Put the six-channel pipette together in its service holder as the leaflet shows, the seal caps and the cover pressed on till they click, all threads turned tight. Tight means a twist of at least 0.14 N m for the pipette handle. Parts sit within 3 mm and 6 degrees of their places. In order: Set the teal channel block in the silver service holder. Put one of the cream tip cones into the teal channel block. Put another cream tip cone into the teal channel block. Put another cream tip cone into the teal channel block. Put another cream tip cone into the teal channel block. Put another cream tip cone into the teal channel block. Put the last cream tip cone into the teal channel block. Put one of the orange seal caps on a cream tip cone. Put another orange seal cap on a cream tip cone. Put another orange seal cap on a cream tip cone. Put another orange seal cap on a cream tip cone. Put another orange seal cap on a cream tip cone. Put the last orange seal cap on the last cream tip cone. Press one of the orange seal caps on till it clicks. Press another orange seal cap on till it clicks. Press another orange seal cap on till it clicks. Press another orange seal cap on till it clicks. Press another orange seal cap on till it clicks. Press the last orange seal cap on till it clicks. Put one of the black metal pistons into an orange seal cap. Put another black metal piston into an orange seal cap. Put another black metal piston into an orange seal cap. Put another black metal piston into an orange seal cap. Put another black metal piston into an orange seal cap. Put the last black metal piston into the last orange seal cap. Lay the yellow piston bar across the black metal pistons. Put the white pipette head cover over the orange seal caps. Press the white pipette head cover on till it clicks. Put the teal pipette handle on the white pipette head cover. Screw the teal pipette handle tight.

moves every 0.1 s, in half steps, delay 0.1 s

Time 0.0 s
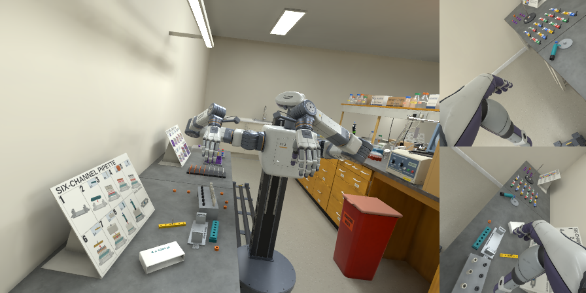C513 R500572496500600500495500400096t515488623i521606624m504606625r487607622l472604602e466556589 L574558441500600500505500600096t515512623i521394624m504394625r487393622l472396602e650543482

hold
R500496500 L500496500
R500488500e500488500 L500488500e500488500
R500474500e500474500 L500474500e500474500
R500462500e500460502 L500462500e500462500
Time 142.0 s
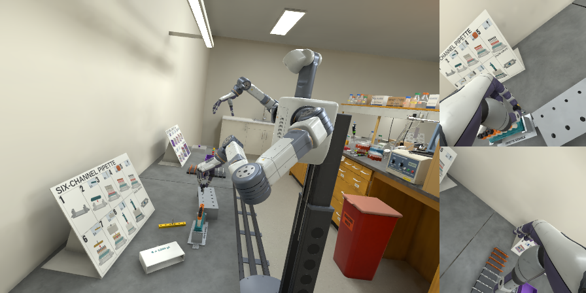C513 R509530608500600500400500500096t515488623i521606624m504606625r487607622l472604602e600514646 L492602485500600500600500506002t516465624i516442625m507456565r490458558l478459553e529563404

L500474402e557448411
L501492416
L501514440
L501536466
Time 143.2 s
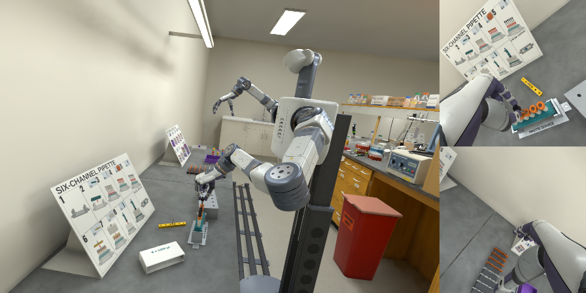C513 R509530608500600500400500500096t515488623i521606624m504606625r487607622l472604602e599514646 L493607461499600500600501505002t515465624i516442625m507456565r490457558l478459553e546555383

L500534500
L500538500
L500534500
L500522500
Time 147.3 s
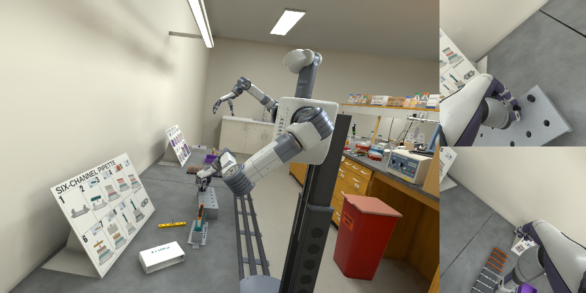C513 R509530608500600500400500500096t515488623i521606624m504606625r487607622l472604602e599514646 L490627530500600500600500506002t515465625i516441626m506457574r490460566l479461559e525578448

Lm500500497
Lm500500497r500500497l501500497
L498484500m500500497r500500497
L498452500m500500497l501499498
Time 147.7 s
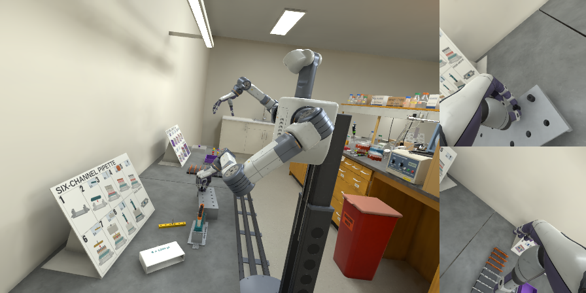C513 R509530608500600500400500500096t515488623i521606624m504606625r487607622l472604602e599514646 L490627530500600500600500506001t515464624i516441625m506456571r490460562l479461556e525578448

L499430490m500500497r500500497l500499498
L502432470
L503448440m500500497r500499498l500499498e490482445
L503460413e495482418
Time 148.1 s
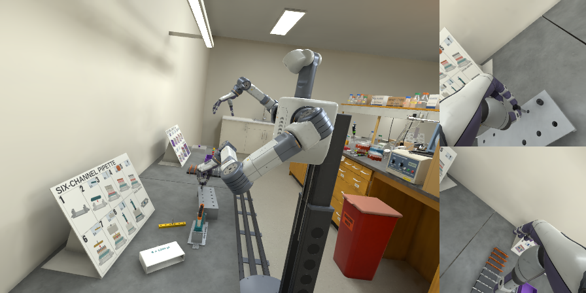C513 R509530608500600500400500500096t515488623i521606624m504606625r487607622l472604602e599514646 L490616527500600500600500506001t515464624i516441625m506456567r490460559l479460554e523576446

L502468398e504480401
L504472393m500499499r499499499
L503472391
L504472393
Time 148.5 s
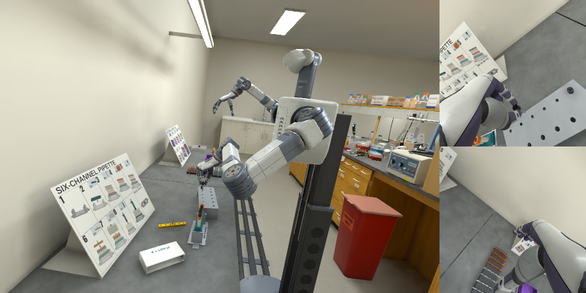C513 R509530608500600500400500500096t515488623i521606624m504606625r487607622l472604602e600514646 L491608506500600500600500506001t515464624i516441625m506455565r490459558l479459552e525571422

L504472393e530466397
L503470391e536458395
L503472391e544454398
L504474395e552452402
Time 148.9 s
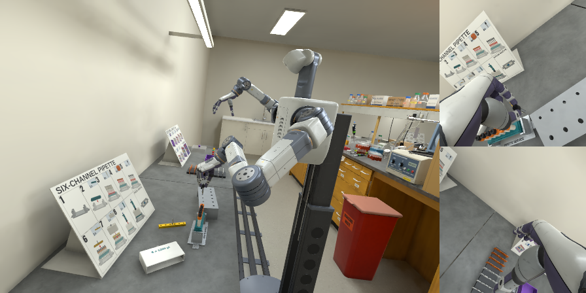C513 R509530608500600500400500500096t515488623i521606624m504606625r487607622l472604602e600514646 L492603487500600500600500506001t515464624i516441625m506455564r490458558l479459552e530566406

L503490409
L503510432
L501528460
L499532484
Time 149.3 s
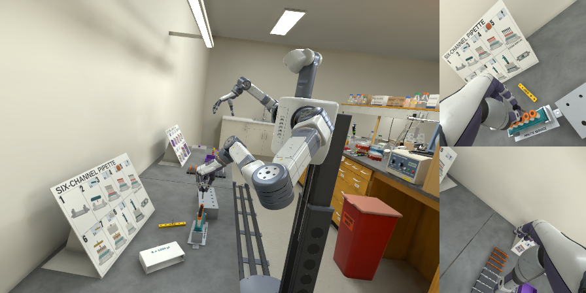C513 R509530608500600500400500500096t515488623i521606624m504606625r487607622l472604602e600514646 L493601468500600500600500506001t515464624i516441625m506455564r490458558l479459552e541558389

L500528498
hold
L500504500
hold
